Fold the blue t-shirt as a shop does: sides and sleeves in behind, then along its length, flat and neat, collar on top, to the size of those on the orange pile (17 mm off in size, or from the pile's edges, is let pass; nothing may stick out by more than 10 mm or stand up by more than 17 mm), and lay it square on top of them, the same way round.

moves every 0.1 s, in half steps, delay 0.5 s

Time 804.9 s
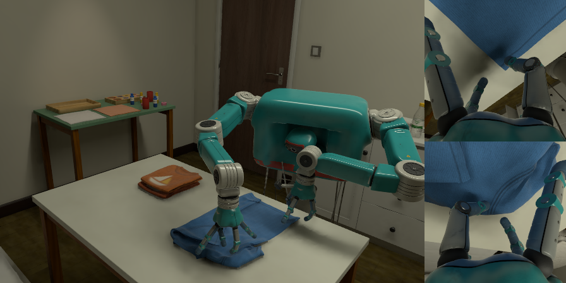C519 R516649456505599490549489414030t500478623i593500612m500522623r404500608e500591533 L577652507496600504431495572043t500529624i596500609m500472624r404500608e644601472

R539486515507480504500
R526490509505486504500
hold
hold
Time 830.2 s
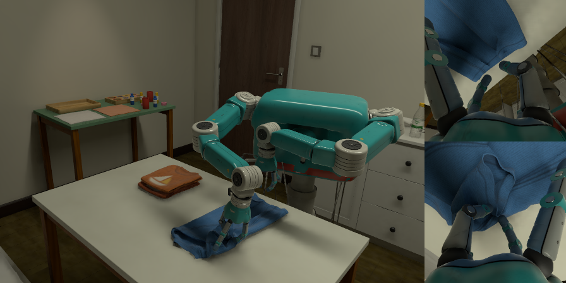C519 R518654476485598511582519445015t500487624i596500608m500515623r408500612e495593536 L551642538501600500432501573023t500518623i596500608m500482623r410500614e605592491

Rt500507499m500493500
Rm500492501
Rt500505498
Rt500513493i499500501m500484490r497500497
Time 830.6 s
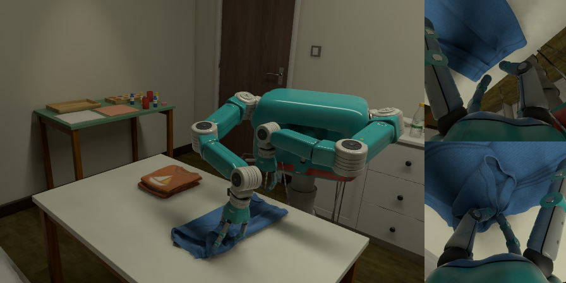C519 R518654476485598511581519445002t500494624i596500608m500509624r408500612e494594536 L551642538501600500432501573023t500518623i596500608m500482623r410500614e605592491

Rt500519489i496500503m500475482r499500500
Rt500522486i493500505m500470477r502500502
Rr504500503
Ri495500504r505500504
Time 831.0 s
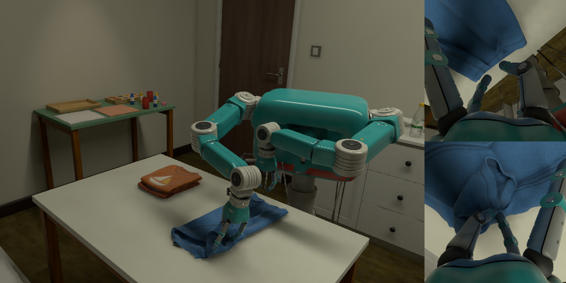C519 R517654476485598511582519445000t500495626i596500608m500509626r408500612e494593536 L551642538501600500432501573023t500518623i596500608m500482623r410500614e605592491

Ri494500504r505500504
Rr505500503
Ri494500504r503500502
Ri494500503
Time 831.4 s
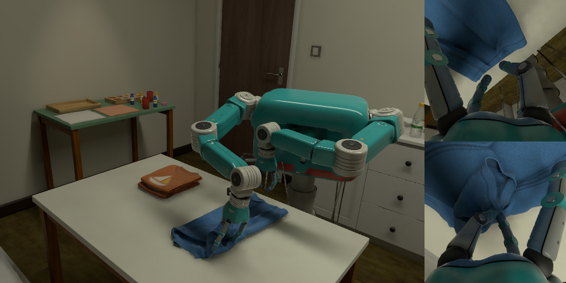C519 R517654476485598511582519445000t500498625i591500612m500510627r409500613e494593536 L551642538501600500432501573023t500518623i596500608m500482623r410500614e605592491

Ri494500503r503500502
Ri494500503
Ri496500502r502500501
R499492502i496500502
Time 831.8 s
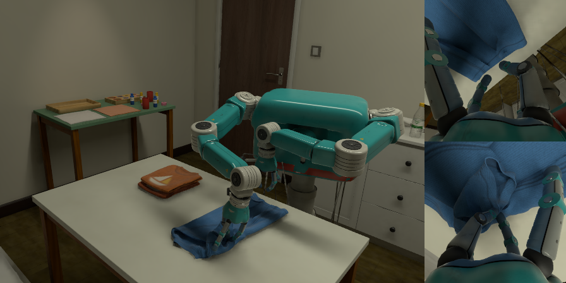C519 R517654476485598511582519445000t500498625i585500616m500510627r415500617e494593536 L551642538501600500432501573023t500518623i596500608m500482623r410500614e605592491

R499488502499502498500
R499486502497502495500r502500501
R499486502497502495500
R497484503497502495500r503500501
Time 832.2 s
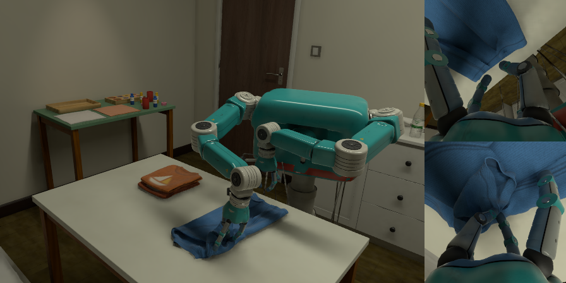C519 R517654476485598511582519445000t500498625i579500620m500510627r417500619e494593536 L551642538501600500432501573023t500518623i596500608m500482623r410500614e605592491

R495482503495502495500r502500501
R495482505495504495500r502500501
R495480505495504495500r503500501
R492478506495504495500
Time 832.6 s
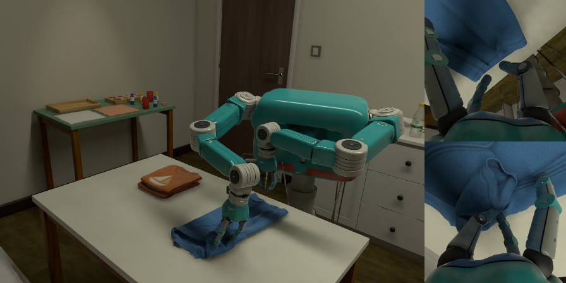C519 R517652477487599510581516444000t500498625i576500621m500510627r418500619e492593537 L551642538501600500432501573023t500518623i596500608m500482623r410500614e605592491

R488478507495504495500e477486516
R485478508494504492500r501500501
R483476510494506492500
R480478511496506493500
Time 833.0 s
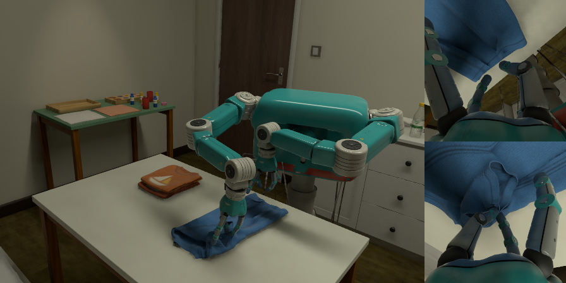C519 R516649477491599507581511442000t500498625i576500621m500510627r421500621e489592539 L551642538501600500432501573023t500518623i596500608m500482623r410500614e605592491

R480482511494504492500r501500500
R480486513494504492500r500500499
R480492513494504492500
R480496513494504492500r500500499
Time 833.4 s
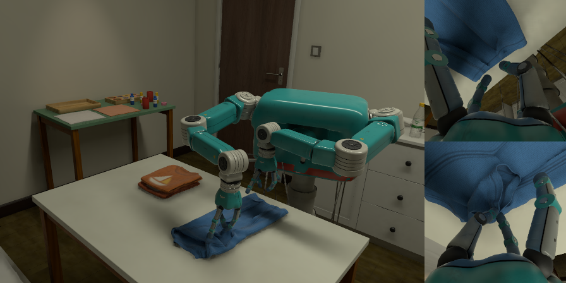C519 R513645478496600502579504439000t500498625i576500621m500510627r424500622e484590542 L551642538501600500432501573023t500518623i596500608m500482623r410500614e605592491

R480498513493504494500
R477498514493506494500r500500501
R477500516496506493500
R477500516494504492500
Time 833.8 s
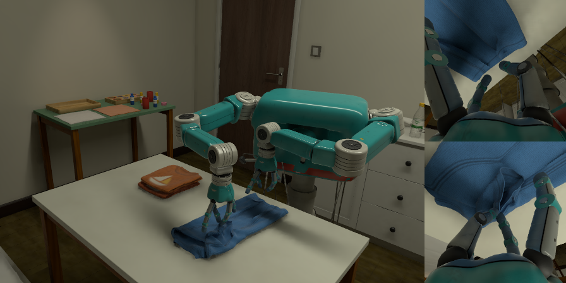C519 R509642480501600499577498436000t500498625i576500621m500510627r425500622e478589547 L551642538501600500432501573023t500518623i596500608m500482623r410500614e605592491

R479500515493504494500
R479502515493504494500
R482502514494504492500r500500499
R482504514494504492500
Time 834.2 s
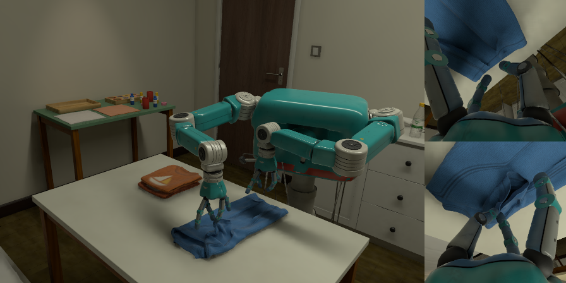C519 R504642483507600493574490433000t500498625i576500621m500510627r424500621e473590553 L551642538501600500432501573023t500518623i596500608m500482623r410500614e605592491

R482508512493504494500
R484510512493504494500
R484512512493502494500
R487514511493502494500r500500501
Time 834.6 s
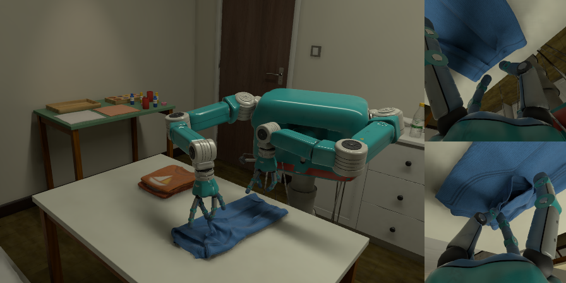C519 R500642485511599489571484432000t500498624i576500621m500510627r424500622e468592560 L551642538501600500432501573023t500518623i596500608m500482623r410500614e605592491

R489514509493504494500
R492510506495502495500
R495506505497502497500r501500500
R495504505
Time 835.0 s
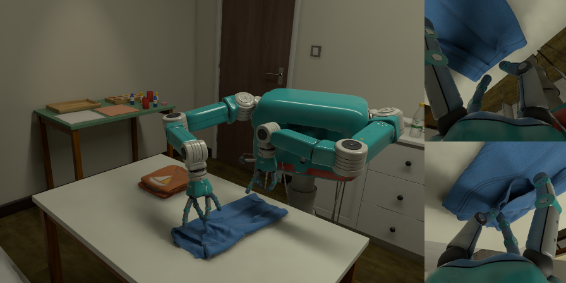C519 R495645488517597483568476431000t500498624i576500621m500510627r424500621e465594566 L551642538501600500432501573023t500518623i596500608m500482623r410500614e605592491

R499502504498500499500
hold
hold
hold
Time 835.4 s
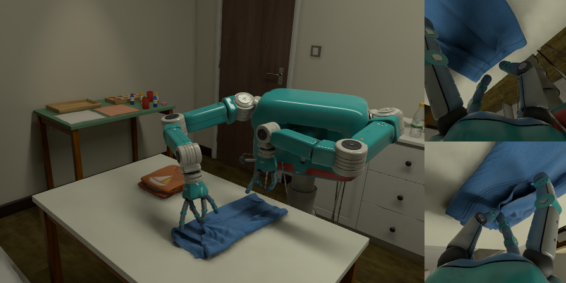C519 R493648489520596479565470430000t500498624i576500621m500510627r424500622e463596571 L551642538501600500432501573023t500518623i596500608m500482623r410500614e605592491

hold
R501498502500502500500
R501498504500504500500
R502500507499506498500
R504500507499508498500
R506500510498510499500
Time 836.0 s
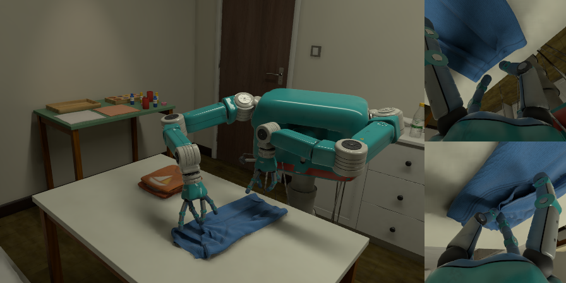C519 R492649489521595477565469430000t500498624i576500621m500510627r425500622e463597572 L551642538501600500432501573023t500518623i596500608m500482623r410500614e605592491

R507502510498512499500
R507504512499512498500
R507504512499512498500
R505504512498512499500
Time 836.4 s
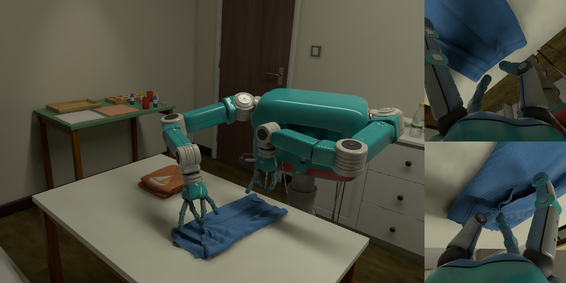C519 R493649490521595476562468428000t500498624i576500621m500510627r425500622e463597573 L551642538501600500432501573023t500518623i596500608m500482623r410500614e605592491

R505504512498510499500
R506502510498508499500
R504502507498508499500
R504500507500506500500
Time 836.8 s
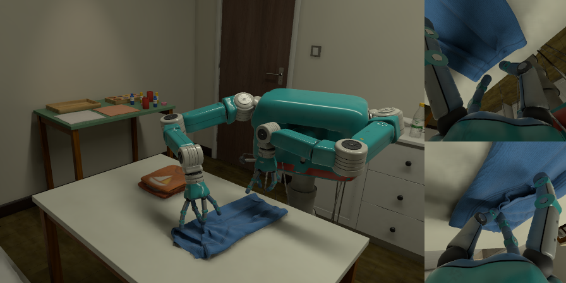C519 R494651492520594474555467423000t500498624i576500621m500510627r425500622e462598576 L551642538501600500432501573023t500518623i596500608m500482623r410500614e605592491

R503500505500504500500
hold
R501498502
hold
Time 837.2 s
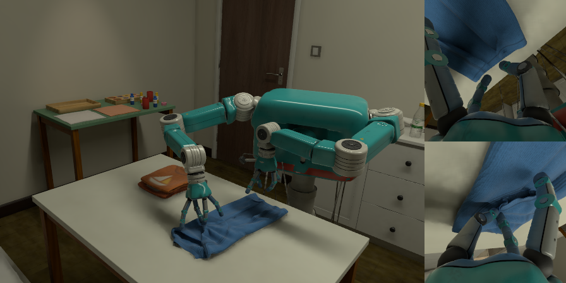C519 R495652494518594471550466420000t500498624i576500621m500510627r425500622e461598578 L551642538501600500432501573023t500518623i596500608m500482623r410500614e605592491

hold
R499500498504496501500m500469478 L502498501499496502500t500504500m500496500
R497500495507492504500t500511492i505500498m500478485r494500498 L502498499499492502500t500506500m500495500
R497500495510492507500t500495497i514500492m500495493r486500492 L505496497500490500500m500495500
R496502499510492507500t500485499i516500490m500507496r485500491 L505496495500490500500
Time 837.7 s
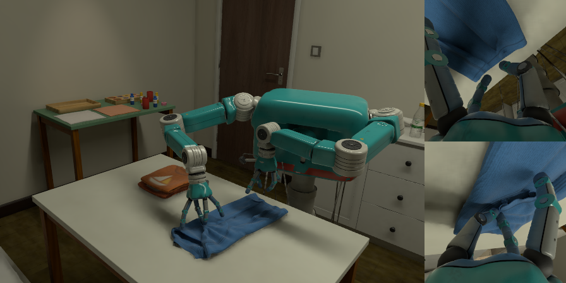C519 R495652495517594471547466419000t500498624i576500621m500510627r425500622e461599579 L551642538501600500432501573023t500518623i596500608m500482623r410500614e605592491

R498502499509492507500t500482500i514500491m500509497 L505496495500490500500
R498500499510494507500t500484500i510500492m500512499r490500492 L505496497500488500500
R498498501510494509500t500494500m500507500r493500494 L505496497500486500500
R495498503510492509500m500503501 L505498495500486500500
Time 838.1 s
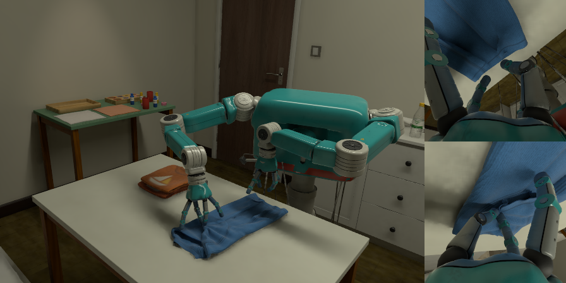C519 R495653494516595475551470419000t500498624i578500621m500510627r421500621e461599577 L551642538500600500429500571030t500522623i596500608m500479623r410500614e606592490

R493498504510494507500m500499500 L505498495500486500500
R495500505509494507500t500507497i501500499m500490496r501500501 L505496495500486500500
R495498505509496507500t500513494i499500501m500482491r503500503 L506496493500486500500
R494496507509496507500t500513494i497500503m500482491r505500504 L508496494500484500500
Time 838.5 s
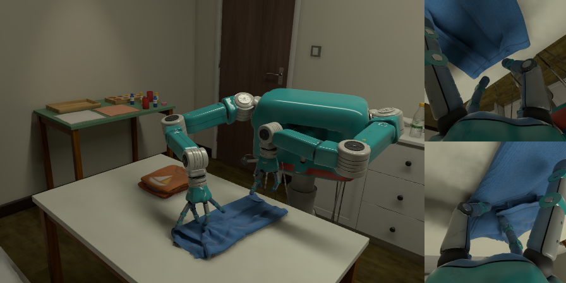C519 R494654494512598483557479420024t500480623i595500610m500518622r408500611e463598573 L552641536500600500423500564034t500524623i596500608m500476623r410500614e607592489

R493498510508496508500t500495503i503500497m500507504r499500499 L508496494500482500500
R490498512508496508500 L506496493500482500500
R491498510507496506500i506500495r496500497 L506496493500484500500
R490498512505496504500 L508496494498482499500
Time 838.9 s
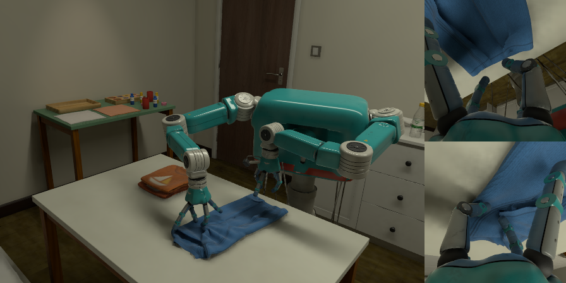C519 R493654495508599490561487422022t500482622i593500612m500517622r404500609e464597569 L553641535500600500418500557034t500524623i596500608m500476623r410500614e608592488

R490496514505494504500 L508496494498482499500e507510496
R490496514505494504500e498490501 L508496494500482500500
R492496512505494505500e498488501 L508496492500480500500
R492494512503494505500 L508496492500480500500
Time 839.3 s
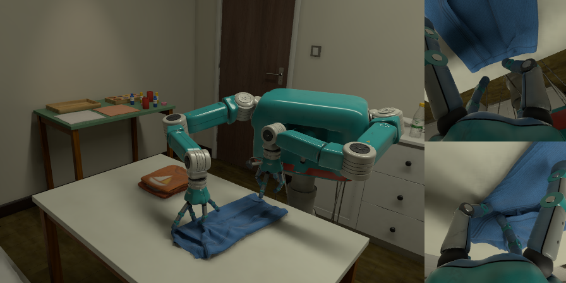C519 R491654497502600497564497424017t500483623i593500611m500514622r405500609e465596567 L555641533500600500410500544034t500524623i596500608m500476623r410500614e610593487

R497490512502490501500 L508496494500480500500
R499486512499486498500 L508494492500480500500
R501478511499486498500 L508496492499480502500
R501474513498486499500 L508496494499480502500
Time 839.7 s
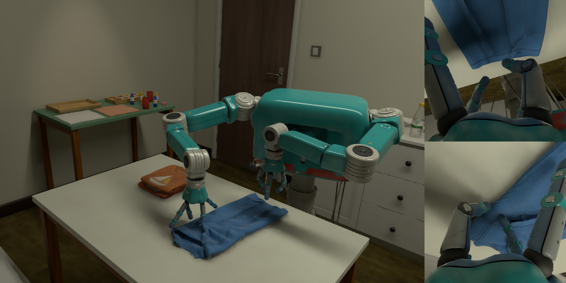C519 R488654499499600501568501426023t500481623i597500608m500518623r403500608e465594568 L556640531501600500405500530034t500524623i596500608m500476623r410500614e612594486

R503472511498484499500 L508496492500480500500
R507472512499484498500 L508496492500480500500
R511474513499478498500 L508496494500480500500
R512474516500472500500 L508496494500480500500
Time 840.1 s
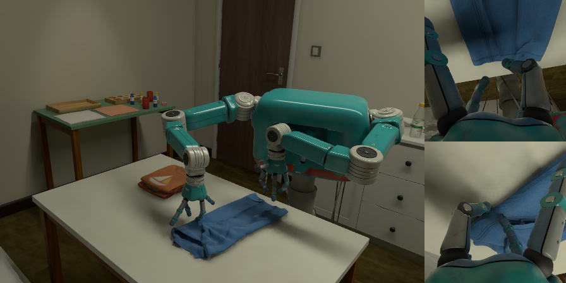C519 R487652502499600502574502432023t500481623i597500608m500518623r404500608e463592569 L558640529500600500401500515034t500524623i596500608m500476623r410500614e614594484

R518474517500470500500 L507496491500480500500e508488492
R524474517501470498500 L507494491500482500500e507474490
R526474520500470500500 L508494494500482500500e507482491
R530476521500470500500 L508496494500482500500
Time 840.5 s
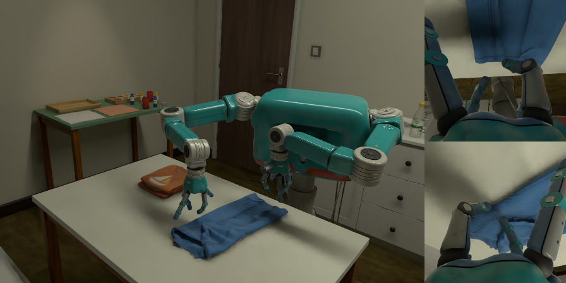C519 R488647504500600500582500442023t500481623i597500608m500518623r404500608e462590572 L560640527500600500400500500034t500524623i596500608m500476623r410500614e616595483

R531476521500468500500 L508496492500482500500
R531478521502468501500 L508496494500482500500
R531480521502470501500 L508496494498482499500
R532484519501470498500 L506496493498484499500
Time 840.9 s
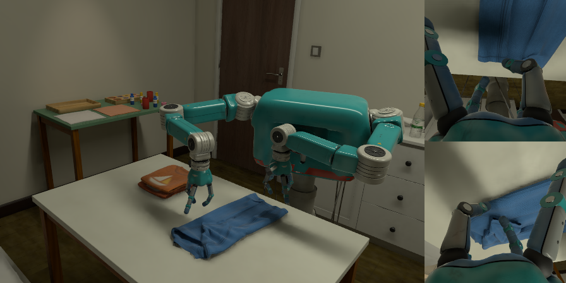C519 R492642508500600500593500462023t500481623i597500608m500518623r404500608e461587574 L561639525500600500401500485034t500524623i596500608m500476623r410500614e618592481

R530486521501470498500 L505496495500486500500
R528486520500472500500 L505496495500486500500
R528486520500472500500 L505496495500486500500
R530488521500470500500 L505496495500486500500
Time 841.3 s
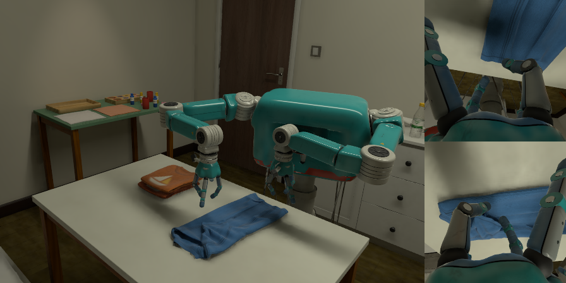C519 R499637512500600500599500486023t500481623i597500608m500518623r404500608e460585574 L563639524500600500404500471034t500524623i596500608m500476623r410500614e620592479

R530490521500472500500 L505498495500486500500
R530490521500472500500 L505498495500488500500
R530490521500472500500 L505496495500490500500
R529492523500472500500 L505496497500490500500
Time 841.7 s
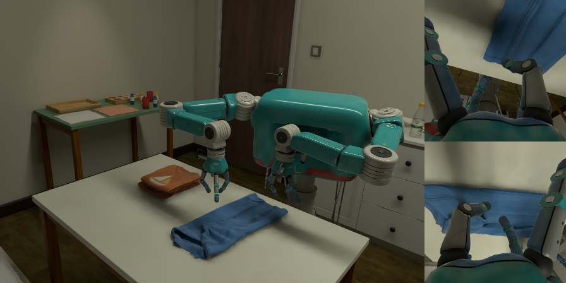C519 R505634516500600500600500508023t500481623i597500608m500518623r404500608e460584574 L564639522500600500408500461034t500524623i596500608m500476623r410500614e621592479

R529494523501470498500 L505496497500490500500
R528494520501472498500 L504496499500492500500
R519496514500484500500 L502498501500494500500
hold
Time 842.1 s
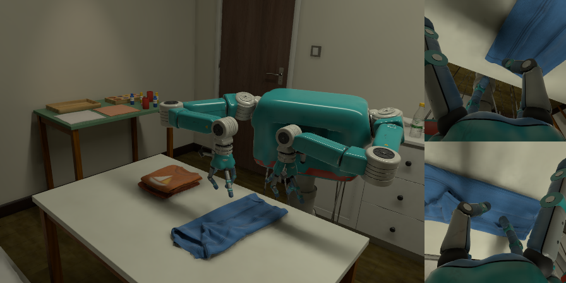C519 R512633521500600500595500530023t500481623i597500608m500518623r404500608e461583573 L565639521500600500412500452034t500524623i596500608m500476623r410500614e623592478

hold
hold
hold
L502496501
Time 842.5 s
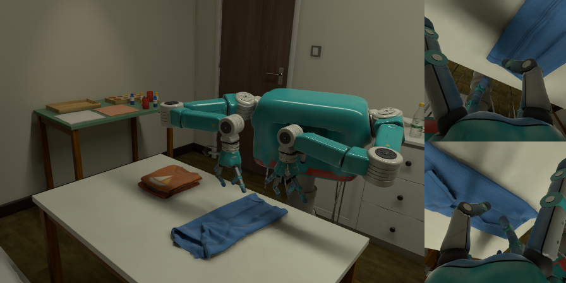C519 R518632525500600500587500549023t500481623i597500608m500518623r404500608e461583572 L566638520500600500416500446034t500524623i596500608m500476623r410500614e624593477

R501498498 B500500499
R501498496500498500500 L502498499 B499500497
R501498496 L503498497 B499500494
R503496497 L503498497 B498500490
R504496495 L501496496499498502500 B498500488
R505496491500498500500 L504496495499496502500 B498499486
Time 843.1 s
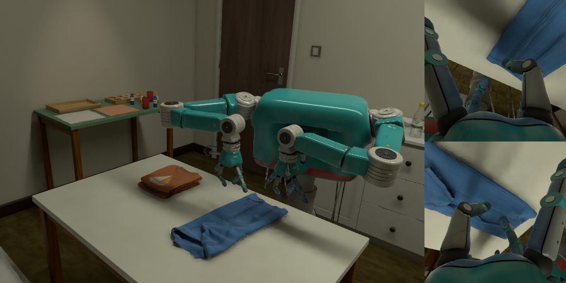C519 R518632525500600500587500549023t500481623i597500608m500518623r404500608e461583572 L566638520500600500416500445034t500524623i596500608m500476623r410500614e624593477

R504498485500496500500 L505498491500496500500 B497499484
R505498483500494500500 L507498491500496500500 B496498483
R505498481499494502500 L509498490498494499500 B496497482
R507498475499494502500 L508498488498494499500 B496497479
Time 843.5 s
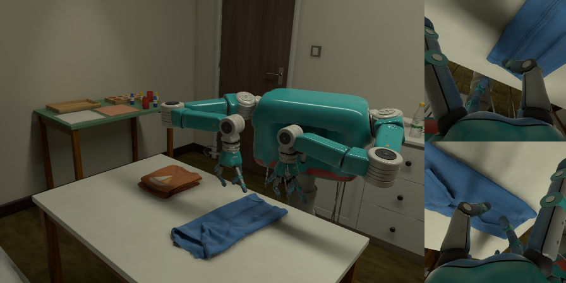C519 R518632526500600500587500549023t500481623i597500608m500518623r404500608e462583573 L565638520500600500415500447034t500524623i596500608m500476623r410500614e624593477

R507498475500494500500 L508498486500494500500 B495496477
R507496475500494500500e508494479 L510496486500492500500 B495495476
R508496473498494499500 L512496487500492500500 B495495474
R508498471498492499500 L509498484500494500500 B494494473
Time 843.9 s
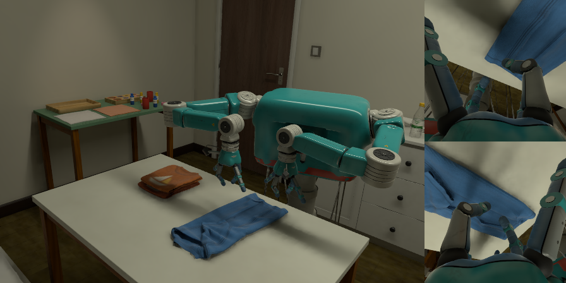C519 R517632527500600500588500548023t500481623i597500608m500518623r404500608e464584577 L565638521499600500415499447034t500524623i596500608m500476623r410500614e622593476

R508498471500492500500 L509498484500492500500 B494493471
R510496472500492500500 L513496485500492500500 B494492470
R511498470500492500500 L513498483500492500500 B494491471
R511498468499490502500 L513498483500492500500 B494490470
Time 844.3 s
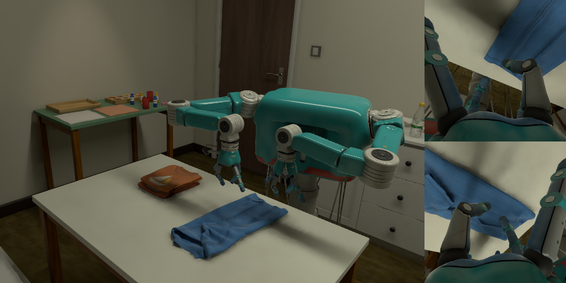C519 R516632527500600500588500547023t500481623i597500608m500518623r404500608e467584581 L564638521499600500415499448034t500524623i596500608m500476623r410500614e620593475

R511496468499490502500 L513496483500490500500 B493489471
R511496468500492500500 L513498483500490500500 B493488472
R511496470498492499500 L514498485500492500500 B494487470
R508498473498492499500 L510498486500492500500 B494486472
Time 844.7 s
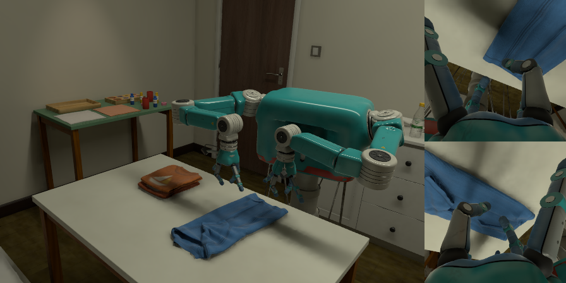C519 R516632528501600500589499546023t500481623i597500608m500518623r404500608e471584586 L564638521499600500414499449034t500524623i596500608m500476623r410500614e618593473

R509498474499492502500 L510498486500492500500 B494485474
R513496475499492502500 L514496487498492499500 B495484474
R510496478500494500500 L513496489498494499500 B496484475
R506498477500494500500 L510498488500494500500 B496483479
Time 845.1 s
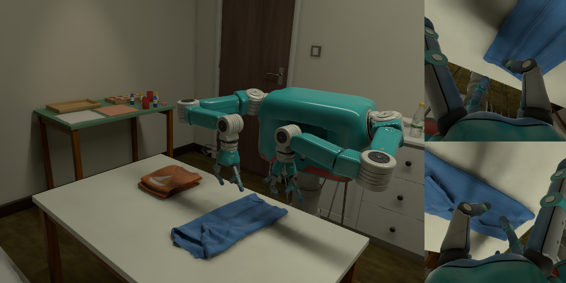C519 R516632527500600501588500547023t500481623i597500608m500518623r404500608e476584589 L564638521499600500414499448034t500524623i596500608m500476623r410500614e616593471

R510498478500492500500 L511498489500494500500 B496482482
R512496480 L515496492500494500500 B497481483
R508498486498496499500 L510496494500494500500 B498481485
R506498487500496500500 L505498495500496500500 B498480490
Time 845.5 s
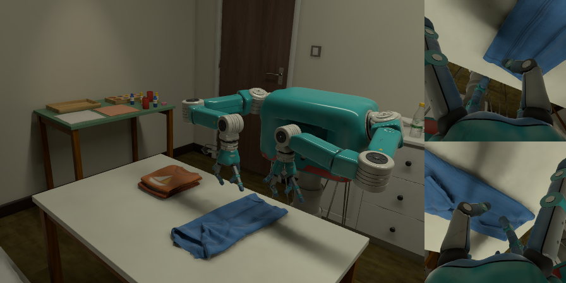C519 R516632528500600500588500547023t500481623i597500608m500518623r404500608e481584592 L564638521499600500414499448034t500524623i596500608m500476623r410500614e614593469

R509496490500496500500 L507498496500496500500 B499480493
R508496492499496502500 L509498498
R504498495 L505498497500498500500
R505498495500498500500 L505498497500498500500
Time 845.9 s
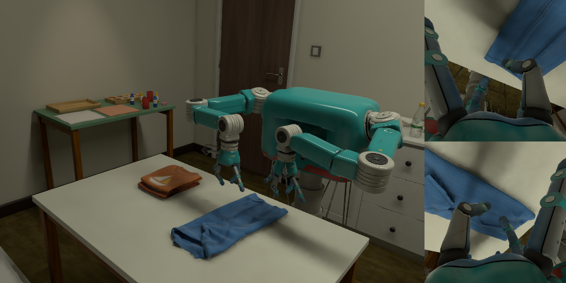C519 R516632527500600500588500547023t500481623i597500608m500518623r404500608e485584593 L564638521500600500415499448034t500524623i596500608m500476623r410500614e613593468

R505496495 L506496500500498500500
R503496497
L502498501
R502498501
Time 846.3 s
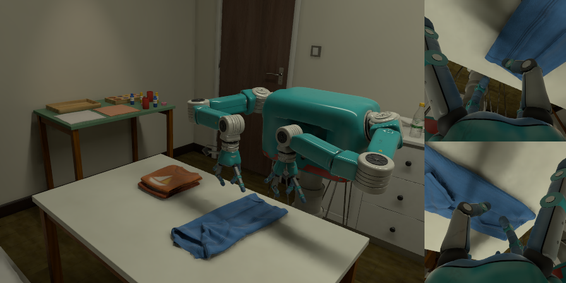C519 R517632526500600500587500549023t500481623i597500608m500518623r404500608e487584593 L565638521500600500415500447034t500524623i596500608m500476623r410500614e613593467

L502498501
hold
hold
R505498505t500495500m500505500 L501500502 B500500500
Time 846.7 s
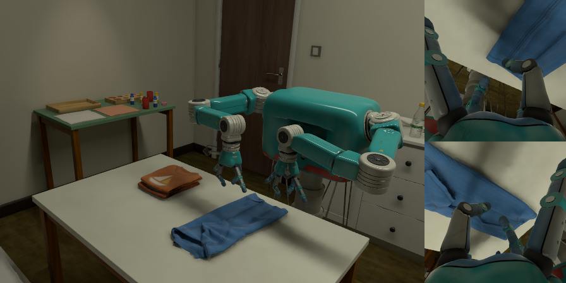C519 R518632525500600500587500549023t500481623i597500608m500518623r404500608e488584592 L566638520500600500416500446034t500524623i596500608m500476623r410500614e614593467

R509500511 L501502502500502500500
R512502516500502500500m500505500 L503502505500504500500
R518504517501502498500 L503502503501502498500
R521506520501502498500 L503504503501502498500
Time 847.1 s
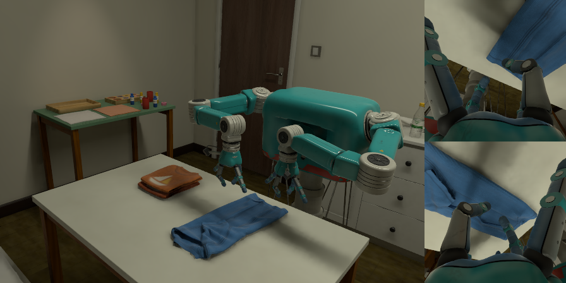C519 R518632525500600500587500549023t500481623i597500608m500518623r404500608e488584592 L566638520500600500416500446034t500524623i596500608m500476623r410500614e614593467

R524506525 L503504503501504498500
R525508528501504498500 L503504505
R527510528 L503506505501504498500
R528510526501504498500 L503508505501504498500
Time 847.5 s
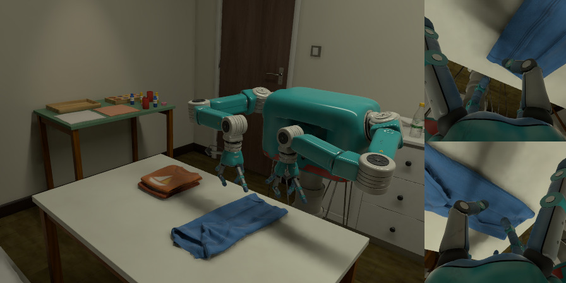C519 R520633528500600500588500548033t500477623i597500608m500523623r404500608e487585593 L566639521500600500415500447034t500524623i596500608m500476623r410500614e614594467

R528510525501504498500 L503506505501504498500
R530510525 L503506505501506498500
R530510525502502499500 L503506505
R528512525502504499500 L503506505502504501500
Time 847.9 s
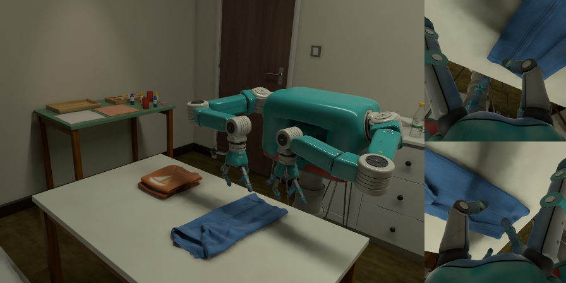C519 R525635533501600501589498546034t500476623i597500608m500524623r404500608e486587595 L566641521501600501414502449034t500524623i596500608m500476623r410500614e614595467

R529512523501504498500 L503508505502506499500
R530512521 L503508505
R530514519501502498500 L503506505501504498500
R530514519501502496500 L503506505501504498500
